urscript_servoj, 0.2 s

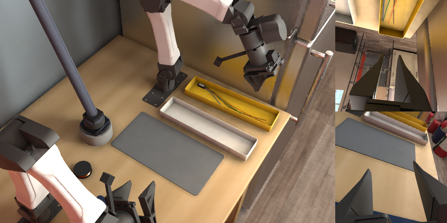R joints 3 5 139 34 20 60, 266 -116 104, -4 94 -34, 85 21 49, 75. L joints -11 -12 114 46 87 -7, 367 353 139, 53 4 -84, -6 100 1, 25. Camera 597 -494 967, -36 55 -75, 82 57 1
servoj([0.0524, 0.0923, 2.4334, 0.5935, 0.3435, 1.0475]) # right
rq_move(0) # right
servoj([-0.1860, -0.2063, 1.9849, 0.8004, 1.5140, -0.1170]) # left
rq_move(170) # left

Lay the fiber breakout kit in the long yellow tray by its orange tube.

servoj([-0.1996, -0.2648, 1.8598, 0.9392, 1.5140, -0.1170]) # left
